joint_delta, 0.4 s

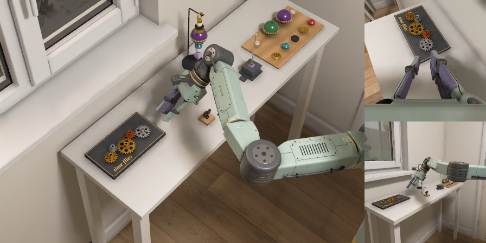R joints -74 94 85 100 127 100 -95, 741 363 84, 19 63 -75, 96 -28 1, 24. Torso joints 596. Camera -230 1038 1541, 49 -37 -79, -59 -80 1

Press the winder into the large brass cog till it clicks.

R594582573499365595243500 T504
